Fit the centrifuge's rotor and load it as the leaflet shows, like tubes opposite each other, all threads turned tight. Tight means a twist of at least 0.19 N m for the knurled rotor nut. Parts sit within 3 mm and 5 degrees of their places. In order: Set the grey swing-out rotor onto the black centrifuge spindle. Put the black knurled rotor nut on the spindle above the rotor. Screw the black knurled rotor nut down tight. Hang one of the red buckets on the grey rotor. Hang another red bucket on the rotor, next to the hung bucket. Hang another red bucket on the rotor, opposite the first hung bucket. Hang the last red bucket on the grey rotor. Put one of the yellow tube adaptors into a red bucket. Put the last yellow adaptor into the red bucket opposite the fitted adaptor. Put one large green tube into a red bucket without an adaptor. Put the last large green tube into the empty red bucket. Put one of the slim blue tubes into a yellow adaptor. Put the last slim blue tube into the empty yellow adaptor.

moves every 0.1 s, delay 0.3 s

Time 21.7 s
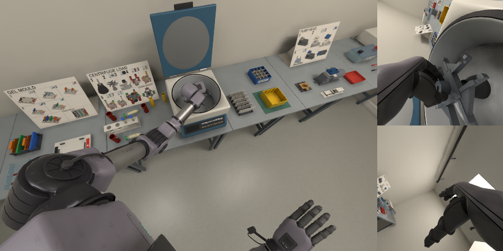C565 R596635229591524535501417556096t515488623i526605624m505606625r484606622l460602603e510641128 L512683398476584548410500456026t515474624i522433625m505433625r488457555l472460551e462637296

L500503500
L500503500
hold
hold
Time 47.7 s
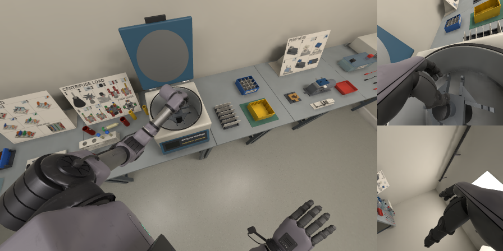C564 R600634230590524536500417556096t515488623i526605624m505606625r484606622l460602603e513640128 L488686375496600492449492414052t522482624i524415625m505415625r489460566l473462559e435645288

L489499523501491500500t493500500
L501499523501491500500t493494500
L512498519501491500500t494490500
L520498511501491499500t499488500
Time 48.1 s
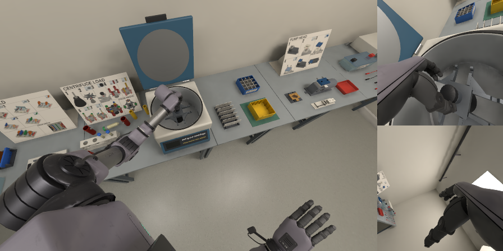C564 R599634230590524536500417556096t515488623i526605624m505606625r484606622l460602603e513639128 L480687379496600492462491408072t518503624i524415625m505415625r489460566l473462559e432643291

L524499499500490499500t504489501
L523500488500490500500t508494501
L513502477500490500500t508501501
L498502470500490500500t506504501
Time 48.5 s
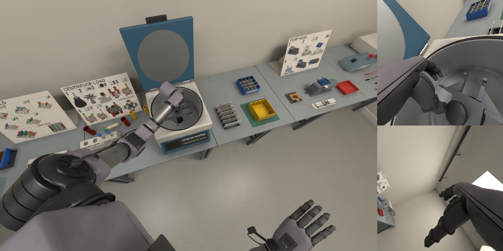C565 R600635230591524535501417556096t515488623i526605624m505606625r484606622l460602603e513640128 L487686385498600492473492404056t508487623i524415625m505415625r489460566l473462559e443643294

L481500474500490500500t502504500
L473499482500491500500t500499500i500502500m500502500
L479498488i499505500m500505500
L492497492t499496500i500502500m500502500
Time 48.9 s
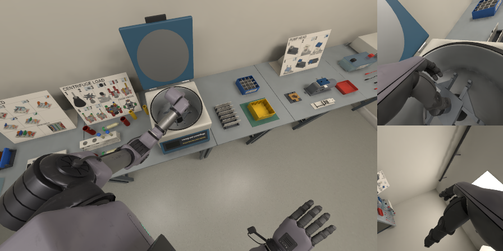C564 R599634230590524536500417556096t515488623i526605624m505606625r484606622l460602603e513640128 L486686374499600492488492401058t516488625i524415625m505415625r489460566l473462559e441647284

Lt500485498i499507500m500507499r500500498l500500498
Lt499499500i500502500m500502500r500500501l500500501
L500500500r500500501l500500501
Lt500504500i500501500m500501500r500500501l500500501
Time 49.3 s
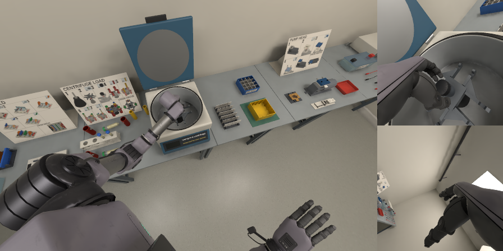C564 R599634230590524536500417556096t515488623i526605624m505606625r484606622l460602603e513640128 L481685370500600492492492401051t515485624i524419625m505419625r489460566l473462559e435648282

Lt500501500i500505500m500505500
hold
Lt500501500i500505500m500504500
Li500504500m500504500
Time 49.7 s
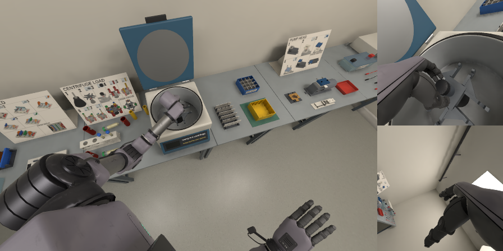C564 R599634230590524536500417556096t515488623i526605624m505606625r484606622l460602603e513640128 L481685370500600492492492401045t515484624i523423625m505423625r489460566l473462560e435648281

Li500504500m500504500
Li500504500m500504500
Li500499500m500504500
Li500499500m500505500
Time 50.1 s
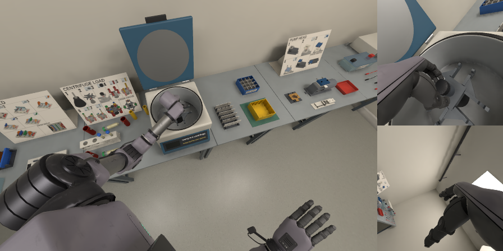C564 R599634230590524536500417556096t515488623i526605624m505606625r484606622l460602603e513640128 L481685370500600492492492401040t515484624i523429625m505429625r489460566l473462560e435648282

Lt500495500i500502500m500501500
Lt501483497i499509498m500506497r500500498l500500498
Lt503469492i499516496m500513494r500500497
Lt504464487i498520494m500518492r500500497l500500497
Lt503471491i499517495m500514494r500500497
Lt503469490i498520495m500517494r500500497l500500498
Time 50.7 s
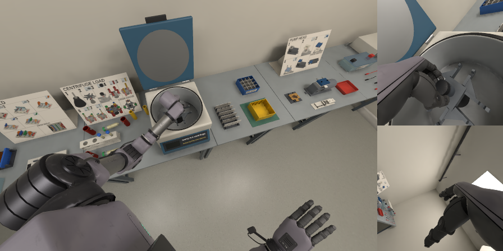C564 R599634230590524536500417556096t515488623i526605624m505606625r484606622l460602603e513640128 L481685370500600492492492401031t515478623i522431625m505432625r489460565l473462559e435648282

Lt503468489i498520494r500500497l500500498
Lt503467488r500500497l500500498
Lt504464486i498521493m500518492r500499497l500500498
Lr500499497l500499498
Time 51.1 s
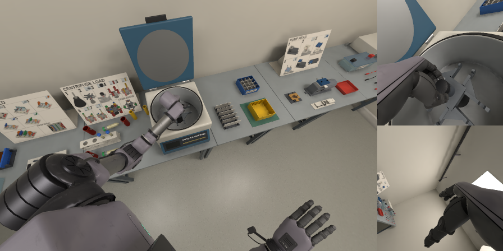C564 R599634230590524536500417556096t515488623i526605624m505606625r484606622l460602603e513640128 L481685370500600492492492401029t515477624i522431625m505433624r489460562l473462556e435648281

L500500499500501500500l500499498
L500500499499508500500r500499498l500499498
L500500500499516499500
L500500500500521498500
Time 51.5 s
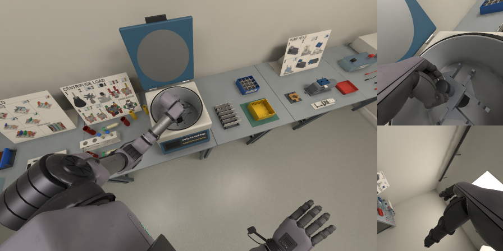C564 R599634230590524536500417556096t515488623i526605624m505606625r484606622l460602603e513640128 L481685370500600492492492401029t515477624i522432625m505434625r488459557l473462553e435648281

L499500499500521498500r500499500l500499499
L499500499499521498500
L500500499499521498500
L499500499499521498500
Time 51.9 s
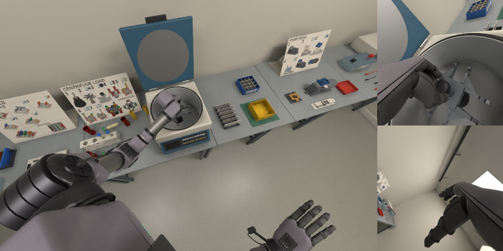C564 R599634230590524536500417556096t515488623i526605624m505606625r484606622l460602603e513640128 L481685370499600492473492404029t515477624i522432625m505434625r488458556l473461552e430647283

L499500499500521498500
L499500499500522498500
L499500499499521499500
L499500499499521499500
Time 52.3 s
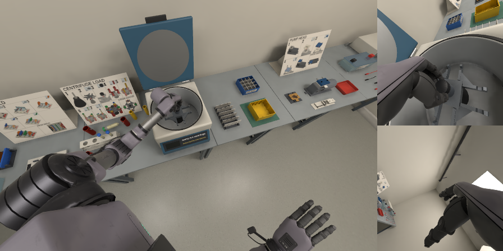C564 R599634230590524536500417556096t515488623i526605624m505606625r484606622l460602603e513640128 L481685370500600492441493419029t515477624i522432625m505433625r488457556l472460551e421643288

L499500499499521498500
L499500499499521498500
L499500499500521498500
L499500499500521498500
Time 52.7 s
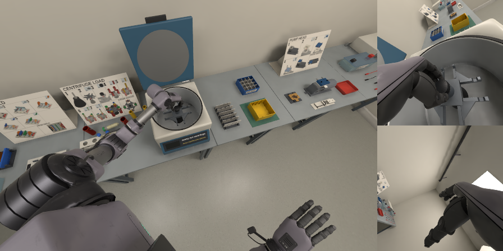C564 R599634230590524536500417556096t515488623i526605624m505606625r484606622l460602603e513640128 L481685370499600492419494441029t515476624i522431626m505433625r488457556l472460551e418639293

L499500499499521498500
L499500500499521498500
L499500499499521498500
L499500499500521498500
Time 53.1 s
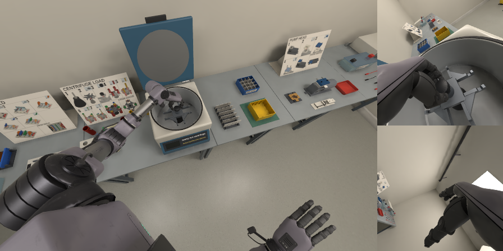C564 R599634230590524536500417556096t515488623i526605624m505606625r484606622l460602603e513640128 L481685370499600492405497469029t515476624i522431626m505433625r488457556l472460551e419635299

L499500499500521499500
L499500499499521499500t503465486i498523492m500519492
L499500500499521498500
L499500500499521498500
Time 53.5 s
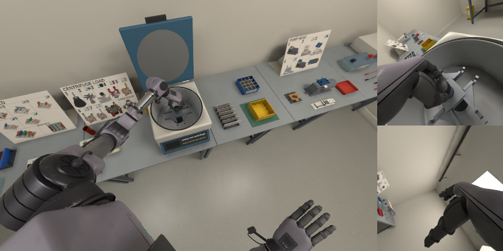C564 R599634230590524536500417556096t515488623i526605624m505606625r484606622l460602603e513640128 L481685370499600492400499495029t515476623i522431626m505433625r488457556l472460551e422633303

L499500500500521498500
L499500500500521498500
L499500500499521498500
L499500500499521498500t505466487m500521491
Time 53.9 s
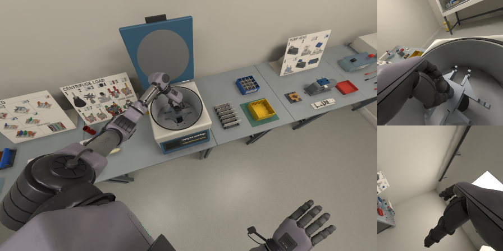C564 R599634230590524536500417556096t515488623i526605624m505606625r484606622l460602603e513640128 L481685370499600492405501530029t514476623i522431626m505432625r488457556l472460551e433629310

L499500500500521498500
L499500500500520499500
L499500501499521499500
L499500499499519498500
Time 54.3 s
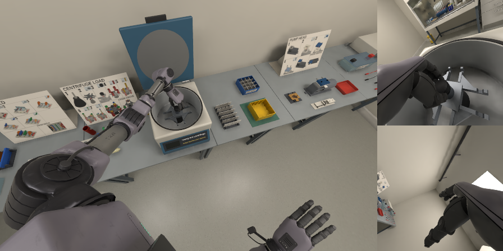C564 R599634230590524536500417556096t515488623i526605624m505606625r484606622l460602603e513640128 L481686370499600492419504558029t514475623i522431626m505432626r488457556l472460551e445622316

L498499498499513499500e526466514
hold
L498499498499502500500
hold
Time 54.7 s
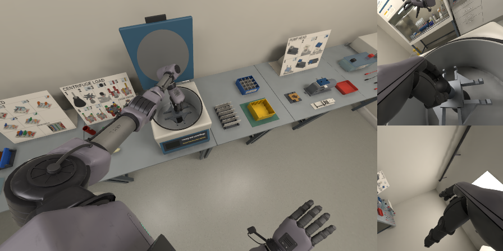C564 R599634230590524536500417556096t515488623i526605624m505606625r484606622l460602603e513640128 L481686371499600492438506578028t516475623i522431626m505433626r488457556l472460551e458609323

hold
L499500500500500500500
hold
hold
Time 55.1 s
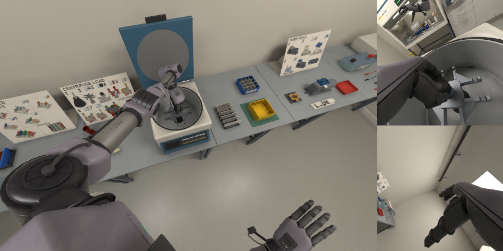C564 R599634230590524536500417556096t515488623i526605624m505606625r484606622l460602603e513640128 L481685370499600493440505580029t516475623i522431626m505433626r488457556l472460551e459607324

hold
L500500500500500500500
hold
hold
Lt501467487i498524491m500520490
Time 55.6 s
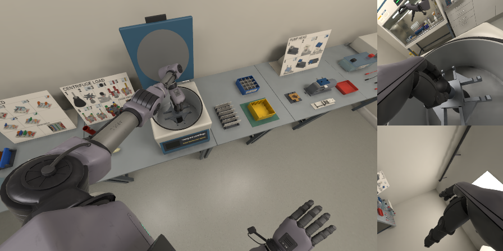C564 R599634230590524536500417556096t515488623i526605624m505606625r484606622l460602603e513639128 L481685371499600493440505580028t517475623i522431626m505433626r488457556l472460551e459607324

hold
Lt500481495i499514496m500512495
Lt500498500i500501500m500501500
Lt500501500i500499500m500499500
hold
Li500500499m500500499
Lt500501500m500499500
Lt500504500i500496500m500496500
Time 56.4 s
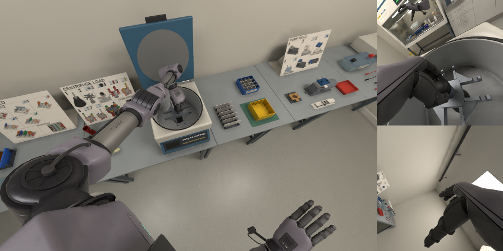C564 R599634230590524536500417556096t515488623i526605624m505606625r484606622l460602603e513639128 L481685371499600493440505580033t517477624i523428626m505431626r488457556l472460551e459607324

Lt499507500i501494500m500492499r500502504l500501504
Lt499505501i500496500r500503506
Lt499501501i500499500m500497500r500502507l500501505
Li500501500m500501501r500500506l500501504
Lt499498500m500502500r500500504l500501504
